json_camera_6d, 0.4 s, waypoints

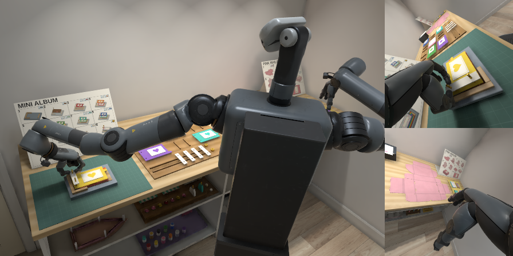R 617 -121 1246, -7 85 52, 21 -50 84, 96, tips 17 -13 122, 29 106 123, 6 107 125, -18 107 121. L -504 187 1140, -8 83 55, -73 32 -60, 6, tips 17 -30 108, 25 -60 109, 6 -45 64, -14 -42 57. Base. Camera 847, 7 -85 -52
{"right": {"position": [0.617, -0.121, 1.246], "rotation": [-0.974, -0.171, 0.147, 0.215, -0.501, 0.839], "gripper": 0.096, "thumb": [0.017, -0.013, 0.122], "index": [0.029, 0.106, 0.123], "middle": [0.006, 0.107, 0.125], "ring": [-0.018, 0.107, 0.121]}, "left": {"position": [-0.504, 0.187, 1.140], "rotation": [0.674, 0.453, -0.584, -0.735, 0.324, -0.596], "gripper": 0.006, "thumb": [0.017, -0.030, 0.108], "index": [0.025, -0.060, 0.109], "middle": [0.006, -0.045, 0.064], "ring": [-0.014, -0.042, 0.057]}, "base": [0.000, 0.000, 0.000]}

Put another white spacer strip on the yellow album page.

{"right": {"position": [0.617, -0.121, 1.246], "rotation": [-0.974, -0.171, 0.147, 0.215, -0.500, 0.839], "gripper": 0.096, "thumb": [0.017, -0.013, 0.122], "index": [0.029, 0.106, 0.124], "middle": [0.006, 0.107, 0.125], "ring": [-0.018, 0.107, 0.121]}, "left": {"position": [-0.506, 0.204, 1.150], "rotation": [0.673, 0.454, -0.583, -0.735, 0.322, -0.597], "gripper": 0.000, "thumb": [0.018, -0.036, 0.105], "index": [0.025, -0.053, 0.106], "middle": [0.006, -0.045, 0.064], "ring": [-0.013, -0.042, 0.057]}, "base": [0.000, 0.000, 0.000]}
